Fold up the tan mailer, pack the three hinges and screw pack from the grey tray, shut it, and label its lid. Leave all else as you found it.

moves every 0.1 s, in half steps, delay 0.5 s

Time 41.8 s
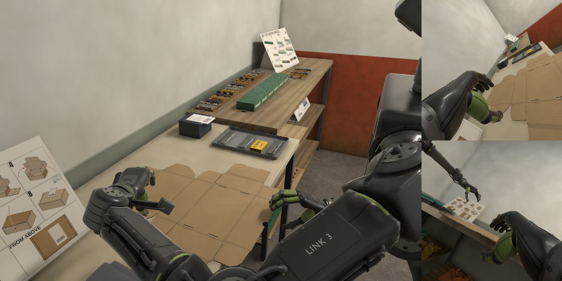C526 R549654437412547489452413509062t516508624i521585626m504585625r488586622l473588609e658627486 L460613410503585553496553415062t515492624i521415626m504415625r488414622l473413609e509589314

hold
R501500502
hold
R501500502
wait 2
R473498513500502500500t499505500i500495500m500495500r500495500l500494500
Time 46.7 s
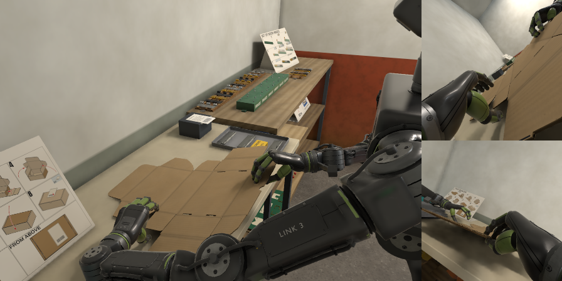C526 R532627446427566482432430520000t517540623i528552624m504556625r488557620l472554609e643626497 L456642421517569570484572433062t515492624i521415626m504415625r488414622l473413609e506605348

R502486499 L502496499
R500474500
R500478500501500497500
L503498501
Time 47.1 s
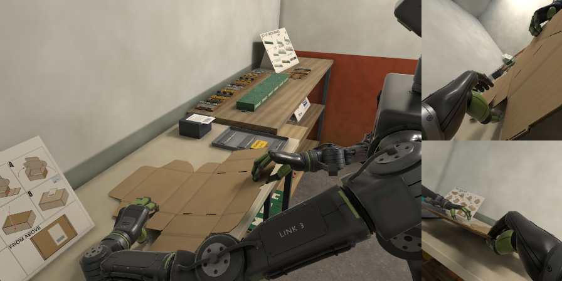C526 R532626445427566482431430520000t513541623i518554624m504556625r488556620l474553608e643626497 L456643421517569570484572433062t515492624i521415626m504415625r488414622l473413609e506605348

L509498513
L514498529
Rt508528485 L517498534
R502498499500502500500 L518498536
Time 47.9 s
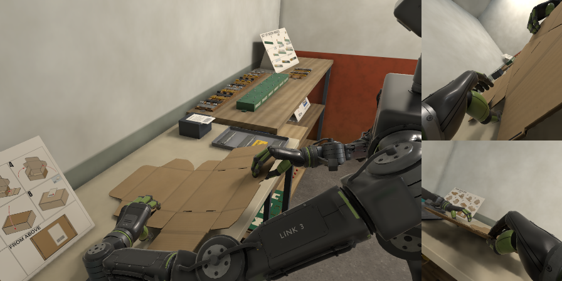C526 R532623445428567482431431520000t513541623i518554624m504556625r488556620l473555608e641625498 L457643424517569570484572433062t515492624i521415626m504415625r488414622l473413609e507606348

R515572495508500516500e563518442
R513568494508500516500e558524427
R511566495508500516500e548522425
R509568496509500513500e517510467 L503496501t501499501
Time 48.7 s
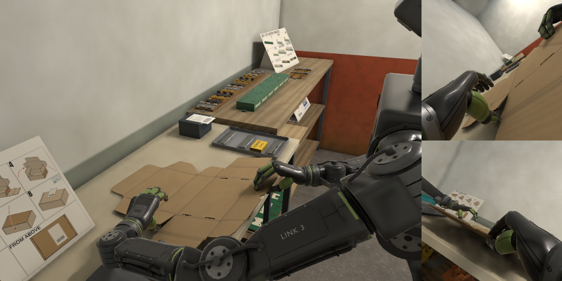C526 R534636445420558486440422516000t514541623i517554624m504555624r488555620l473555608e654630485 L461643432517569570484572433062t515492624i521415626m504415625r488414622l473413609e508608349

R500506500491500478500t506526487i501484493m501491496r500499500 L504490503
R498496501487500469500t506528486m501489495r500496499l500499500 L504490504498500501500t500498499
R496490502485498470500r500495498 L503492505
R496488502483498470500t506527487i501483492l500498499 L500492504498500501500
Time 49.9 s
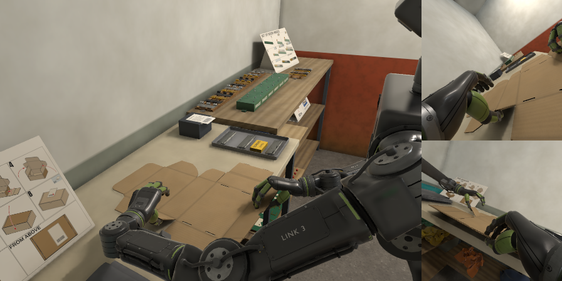C526 R534650445430569481429434523000t518540623i527553624m504556624r487555620l473553608e650630488 L462640434517571568483570431062t515492624i521415626m504415625r488414622l473413609e508607348

R489492501483496466500t501528486i492483492
R489494501483498466500
R488496504483498466500e444474528
R488496504484498468500i503485494 Lt500497500
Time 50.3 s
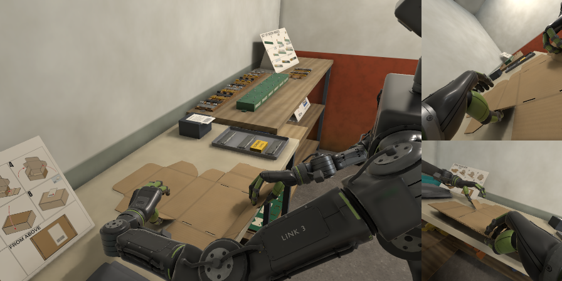C526 R532647446449581471415457531000t518540623i528553624m504556624r488555620l473553608e639626499 L462639435517572568483570430062t515492624i521415626m504415625r488414622l473413609e508607347

R487498506484498468500
R486500507484498468500
R483502506483498470500t502527487i500484493
R482504504485498474500 L500498500t500498499
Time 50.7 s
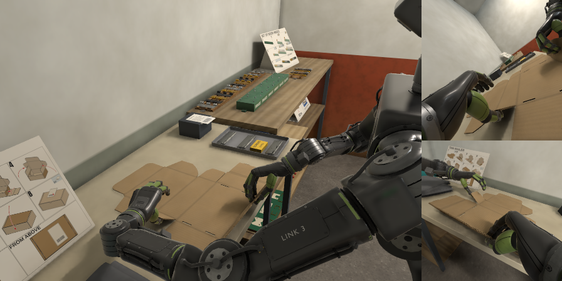C526 R530645447467586461408481534000t517541623i517554624m504556624r488555620l473553608e628622505 L462639434517572568483570430062t515492625i521415626m504415625r488414622l473413609e508607347

R489504501492498484500
Rm501494497
Lt501499500
hold
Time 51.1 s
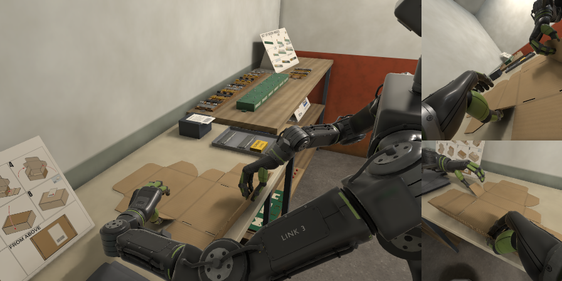C526 R527645449487586451406505535000t517541623i520554624m504555624r488554620l473553608e618617509 L462639434517572568483570430062t515491625i521415626m504415625r488414622l473413609e508607347

Lt501500500
R503510496t501527486m500495497
R503516496
R503518496
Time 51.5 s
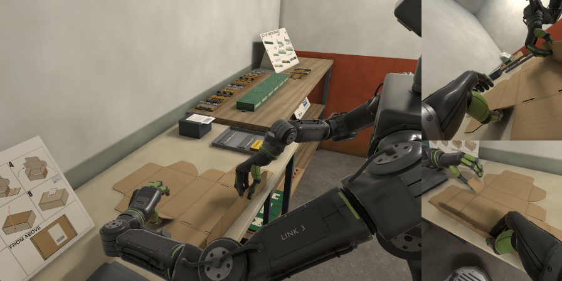C526 R525644450496584446407518534000t517541623i518553624m504554624r488553619l473553608e613615510 L462639435517572568483570430061t514491624i521415626m504415625r488414622l473413609e508607348

Rt503531484r500501501 Lt501499501
hold
hold
L500498504498498501500
L496494524494490501500t501498500
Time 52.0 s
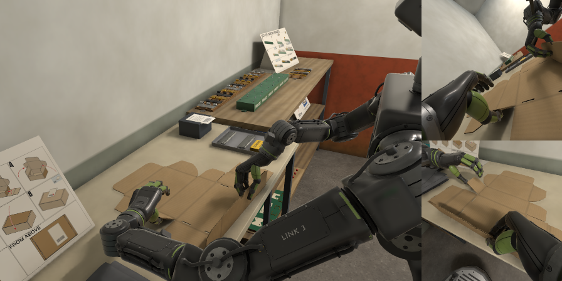C526 R525645450496584446407517533000t517540623i518553624m504554623r488552619l473553608e613615510 L462639435517572568483570430062t515492624i521415626m504415625r488414622l473413609e508607348

L494488546487482502500e496492491
L506478553479486504500
L520474548473494504500
L529480550471500505500
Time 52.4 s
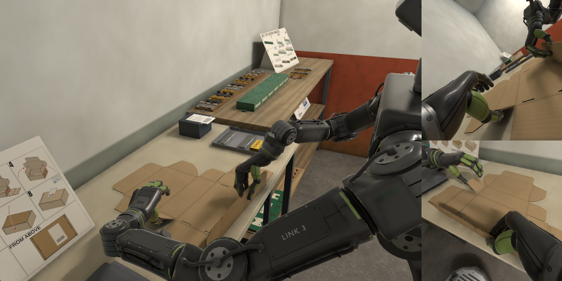C526 R525645450496584446407517533000t517540623i518553624m504553623r488553620l473553608e613615510 L462639434517572568483570430063t515492625i521415626m504415625r488414622l473413609e508607348

L533492553474500506500t500497500
L535506556479500504500
L532520551486500503500e493486535
L528530542492500502500t500497499
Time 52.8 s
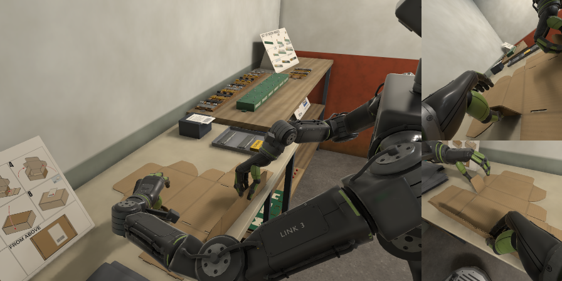C526 R525645450496584446407517534000t517540623i518553624m504553623r488553620l473553608e613615510 L463637443509580559488560421063t516493625i521415626m504415625r488414622l473413609e506605346

L521532530
L513534518
L507522510500500500500
L503480505494500501500
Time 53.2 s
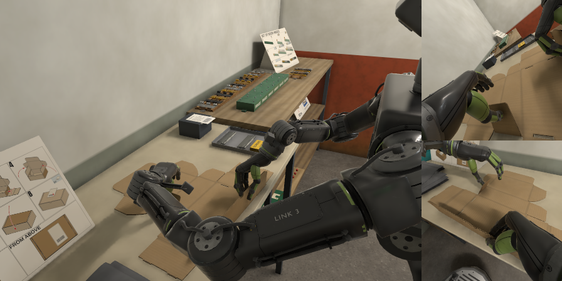C526 R525645450496584446407517533000t517540623i518553624m504553623r488553620l473553608e613615510 L469637454507590544486545412062t515492625i521415626m504415625r488414622l473413609e503599351

L504438500486502503500t500501501
L512414479476512505500
L524418450470520506500t500501501e471418474
L539442421472518503500t500501500e481434443
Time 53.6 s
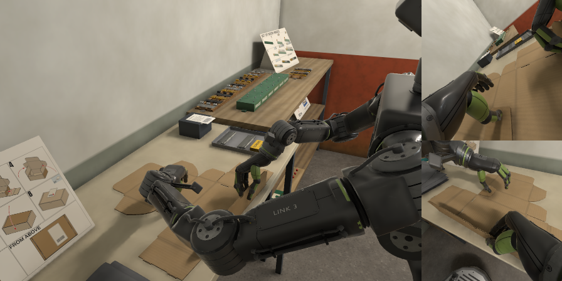C526 R525645450496584446407517533000t517540623i518553624m504553623r488553620l473553608e613615510 L473644460506591542486542410060t515490624i521415626m504415625r488414622l473413609e504600357

L550470399479510497500e493460414
L558490391484504495500e506476399
L561496389487502495500
L561500389488500495500
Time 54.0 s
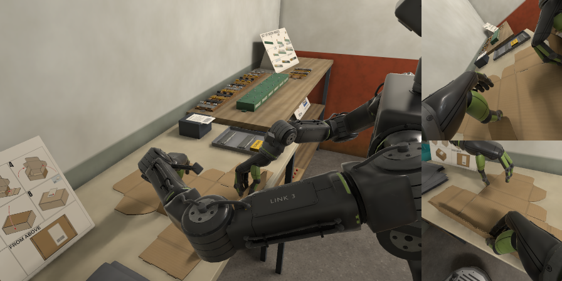C526 R525645450496584445407517533000t517540623i518553624m504553623r488553620l473553608e613615510 L476631457505596529480529407061t515491625i521415626m504415625r488414622l473413609e500591356

L561504389488498495500
L561504389488498495500
L561504389488500493500
L559502393488500493500e549474413
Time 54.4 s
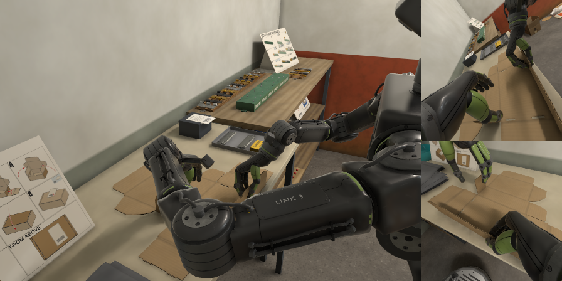C526 R525645450496584446407517533000t517540623i518553624m504553623r488553620l473553608e613615510 L487626435507599514474515405062t515491624i521415626m504415625r488414622l473413609e498581339

L556502401488498495500
L547502419489498496500
L534502438492500497500
L517500467
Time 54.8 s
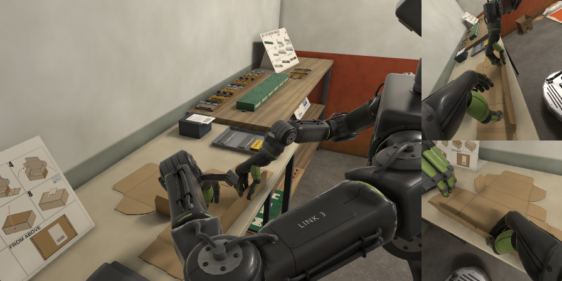C526 R525645450496584446407517534000t517541623i518553624m504553623r488553620l473553608e613615510 L500627411510599506475508403062t515491624i521415626m504415625r488414622l473413609e505578317

hold
hold
L499500503499500498500
L499506503
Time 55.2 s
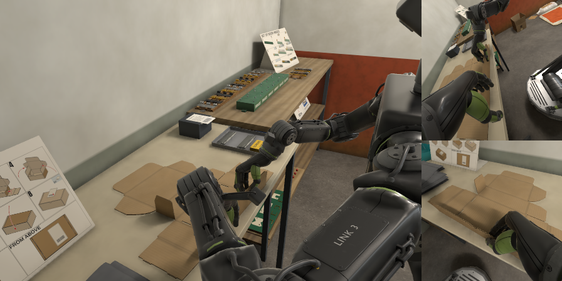C526 R525645450496584446407517534000t517541623i518553624m504554623r488553620l473553608e613615510 L510627393512599499477502403062t515491624i521415626m504415625r488414622l473413609e516573299

L503538505
L501568511
L484566521
L463544529
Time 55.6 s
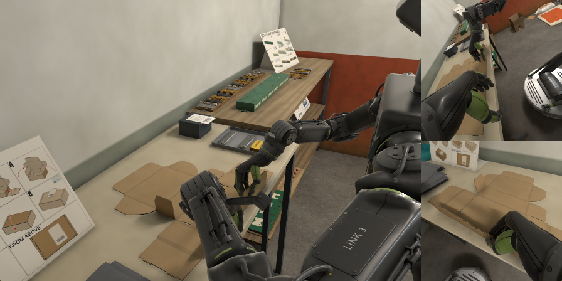C526 R525645450496584446407517534000t517540623i518553624m504553623r488553620l473553608e613615510 L512627388513599497477500403062t515491624i521415626m504415625r488414622l473413609e519572296

L448520535
L441506538l500501501
L438498542
L442496545l499499500e467504554
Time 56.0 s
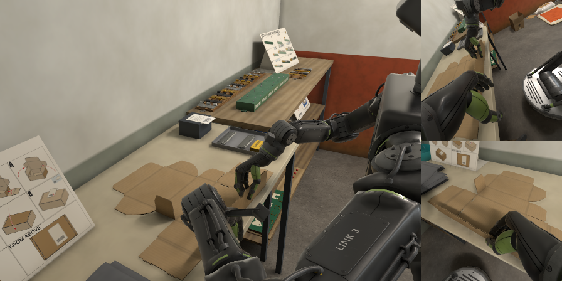C526 R525645450496584446407517534000t517541623i518553624m504554623r488553620l473553608e613615510 L512635390514599497477500403062t515491624i521415626m504415625r488414622l473413609e517575298

L451492553
L465492560
L486492563m500498500
L507492564
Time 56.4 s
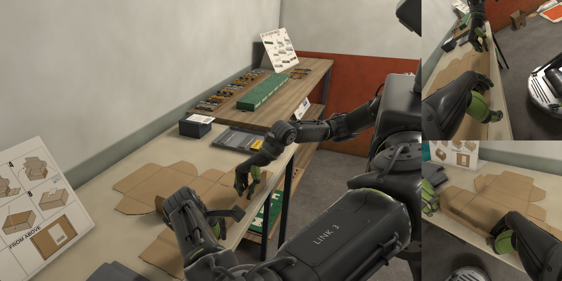C526 R525645450496584446407517534000t517541623i518553624m504554623r488553620l473553608e613615510 L501641398514599497476500403062t515491624i521415626m504415625r488414622l473413609e511579306

L526492556
L540496545
L546498529
L547498514e497494504
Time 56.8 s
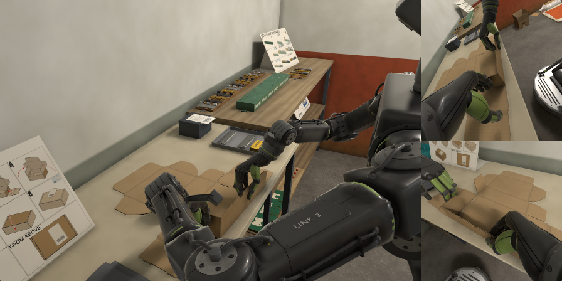C526 R525645450496584446407517534000t517541623i518553624m504553623r488553620l473553608e613615510 L491640409514599497477500403061t515491624i521415626m504416625r488414622l472412609e505581319

L544498503e500494496
L533494495e502494490
L504474498
L472452498
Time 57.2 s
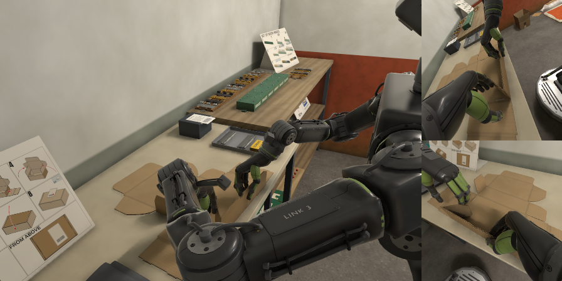C526 R525645450496584446407517534000t517541623i518553624m504554623r488553620l473553608e613615510 L497639421513599497477500403062t515491624i521415626m504414625r488414622l472412609e501582327

L444442477508502498500i501499499
L429444446519502497500i501500500
L427466416537504497500
R503512496499498494500 L431488398552506497500i500501500
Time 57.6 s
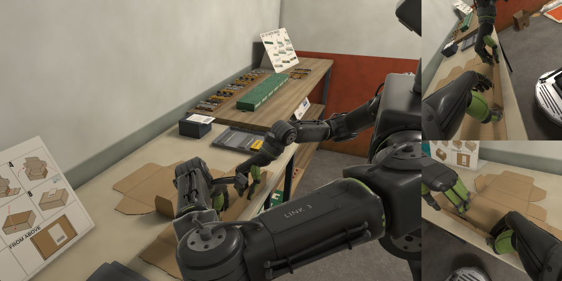C526 R525645450496584446407517533000t517541623i518553624m504554623r488553620l473553608e613615510 L505638421513599497477500403062t515491624i520415626m504414625r488414622l472412609e501581327

R498496501496496488500 L435504392557506494500e554528424
R493476508493494481500 L440514398559506493500e543530452
R488456512490494480500 L455534422557506494500e530544480
R488448512488494481500 L474552448550504493500e520566508
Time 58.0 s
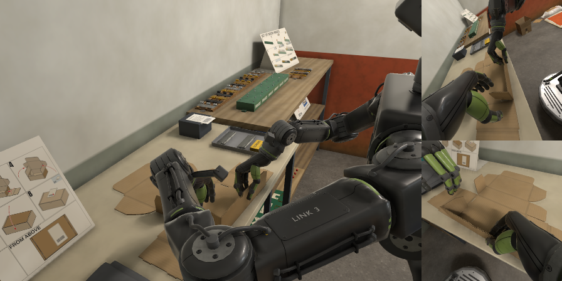C526 R525645450496584445407517533000t517541623i518553624m504554623r488553620l473553608e613615510 L495627416514599503476507403062t515491624i521414625m504414625r488414622l472412609e503578321

R492452511489494483500 L494564474538502490500e516582528
R494456510493494486500 L507562492527500491500e516576532
R496474506496496491500 L512540501513500496500
R501490502t504529484i502483492m500493497r500499500 L508514503504500498500
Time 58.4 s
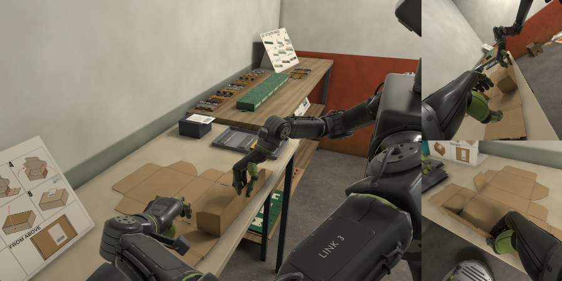C526 R524642451505582443409527531000t516541623i517554624m504554623r488554620l473553608e610613511 L479627393519586547473551418062t515491624i521415625m504414625r488414622l472412609e514584305

R503496501499498498500
hold
hold
hold
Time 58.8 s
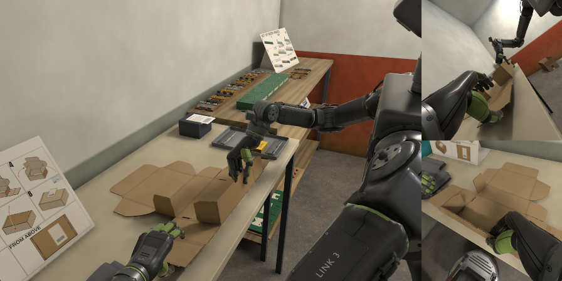C526 R522633453515577439411538526000t516542623i517554624m504555623r488554620l473553608e602608512 L477638389524571566475571434062t515491624i521415625m504414625r488414622l472412609e518599308

hold
R504500500499500498500
hold
R504498500
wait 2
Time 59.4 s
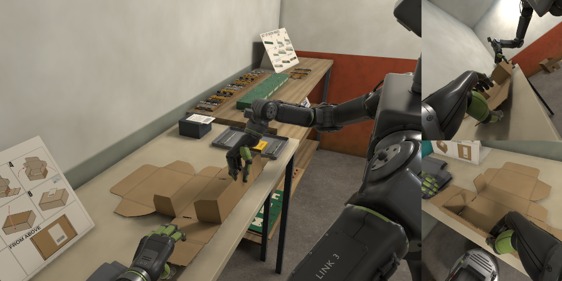C526 R522632453517577438412540524000t516541623i517554624m503554624r488553620l473553608e601607512 L477640389525569568476572435062t515491624i521415625m504414625r488414622l472412609e518601309

hold
L514498524t500495500i500506500m500505500r500505500l500505500e505516506
R504502500500500500500 L527496545e512528507
R508518498504500507500 L530474552i500506500m500505500r500505500l500505500e513524503
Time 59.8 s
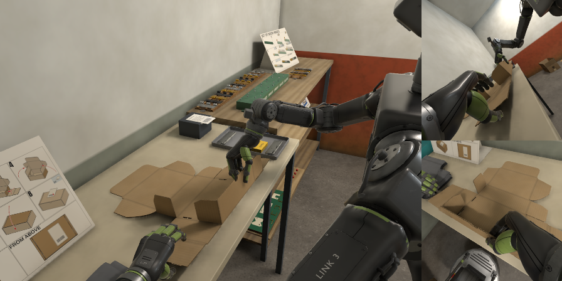C526 R522632453518576438412540524000t516541623i517554624m503554624r488553620l473553608e601607512 L477640389525569568476572435062t515491624i521415625m504414625r488414622l472412609e518601309

R513536496507500514500 L528448551496500502500t500501500i500504500m500505500r500505500l500505500e510510497
R517544494508500516500 L528432553491500504500t501500500i499500500m499500500r500506500l500506500
R517544494509500518500 L529430555485500505500t501491499i500503500m500501500
R517544494509500518500 L533436562481500507500t501478497i500509499m500503499
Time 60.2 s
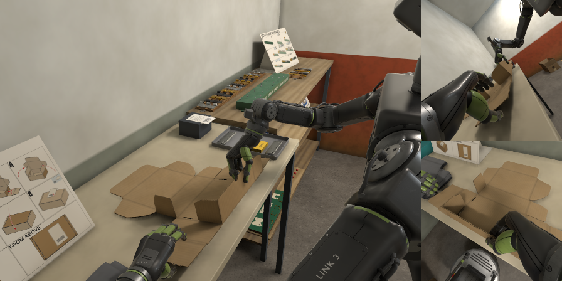C526 R522632453518576438412540524000t516541623i517554624m503554624r488553620l473553608e601607512 L478640391525569568476572435060t515491624i521416625m504415625r488415622l472413609e519602310

R516540496507500514500 L536444567478500509500t502467493i500515497m500507498
R512526496504500507500 L536452572478498509500t501476495i499511498
L537462575478498509500t499513502i500492501m500499501r500498500l500498500
L536478572481500507500t498526505m500497502e464478540
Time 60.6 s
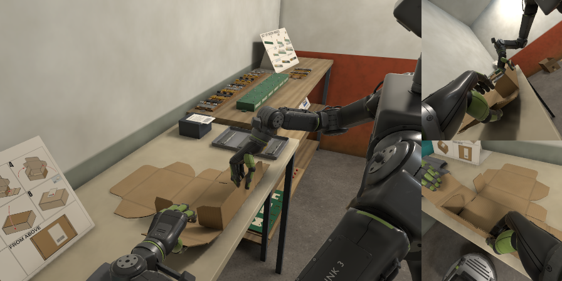C526 R523637452512580441409533526000t516541623i517554624m503554624r488553620l473553608e607610512 L484633401525571566475570433052t515489624i521423625m504421625r488421622l473420609e520604309

R504516500500500496500 L533488566487500504500t498527504r500499500
Rt503530484i503485494m501495498r500499500 L532500560488500504500t500516501i500497501
L529508555489500505500
L527520549489500505500t501502500
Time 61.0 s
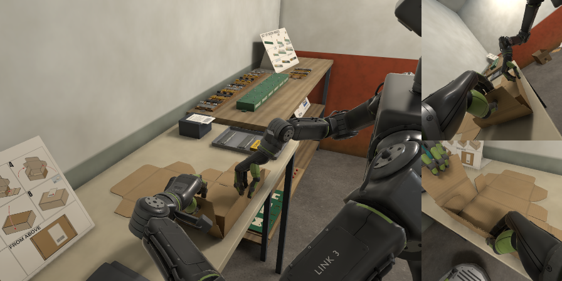C526 R526645451500584445406518527000t517541623i517553624m504554623r488553620l473553608e614614511 L492619416519583552471556422016t516462620i521436623m504426623r488425622l473423609e514598312

L523530542487500504500t501497500
L518540531487500504500t501493500
L513544522487500504500t501491500
L509544513489500505500t502489500
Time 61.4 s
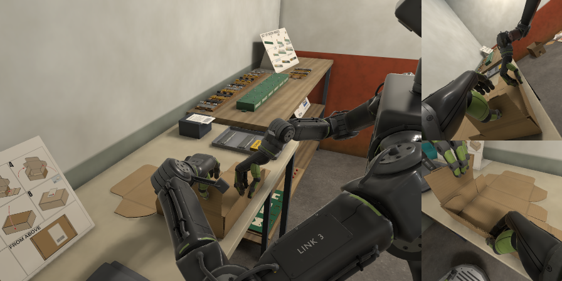C526 R526645451500584445405518527000t517541623i518553624m504554623r488553620l473553608e614614511 L499617430516590541469544416052t514491625i521424625m504423625r488423622l473421609e508594322

Ri497484493r500498499 L504534504493498504500t502489500e498500510
L503494492496494502500t501492499
L505452482499490498500t501495499
Rt501530484i503485494 L520444477496476491500
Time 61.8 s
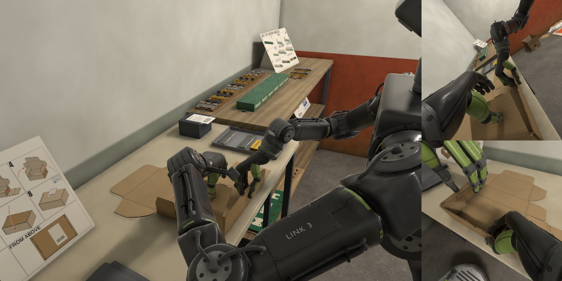C526 R526645452500584445406518528000t519541623i522553624m504554623r488553620l473553608e614614511 L504623439512594532467534412056t514494625i521423626m504423625r488423622l473421609e504595331

L533456477490460485500t500499500
L540470478488452479500
Ri498483492 L539478479488450477500t500501501
L532486484488450475500
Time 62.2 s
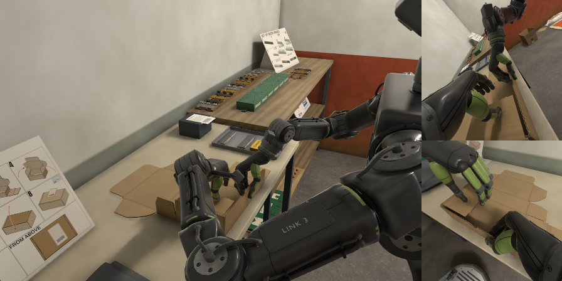C526 R526645452500584445405518527000t518541623i517553624m504554623r488552620l473553608e614614511 L505629440509596526468527409043t515482624i521423626m504423625r488423622l473421609e504594333

Ri495482491 L523496493488448475500t500502500
Rt496531483i491482490 L514504502486448476500
L508512507485450474500t500502500
L503516510488450475500
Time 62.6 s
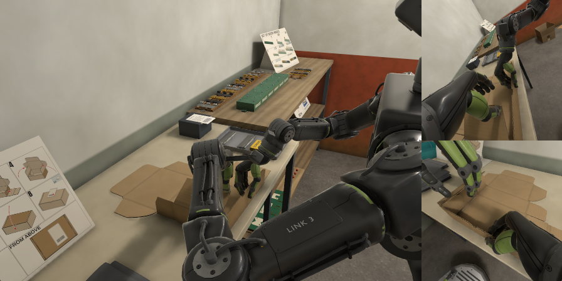C526 R526645452500584445406518528000t519541623i522554624m504554623r488552620l473553608e614614511 L511620435512597522495523403041t516480624i521423626m504423625r488423622l473421609e503588326

Ri497482491 L503518510488450475500
L503516510488452477500e495512534
L503516510488456479500e493506535
Rt499530484i501485493 L504512507489464483500
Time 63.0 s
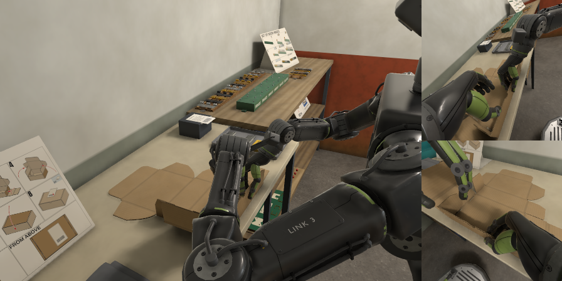C526 R526645452500584446406518528000t521540623i525553624m504553623r488552620l473553608e614614511 L516618433521596520530513406043t515481624i521423626m504423625r488423622l473421609e503588326

L503508505493474486500
L502504504496486493500
hold
hold
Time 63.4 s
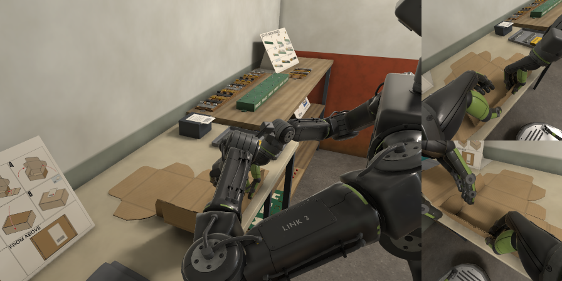C526 R526645451500584445405518527000t519541623i519553624m504554623r488552620l473553608e614614511 L517623435533592520567493426045t515483624i521423626m504423625r488423622l473421609e503591333

hold
L503520496500500500500t500495500i500506500m500505500r500505500l500505500
L504542494
L501552493500498500500t500495500i500506500m500505500r500505500l500505500
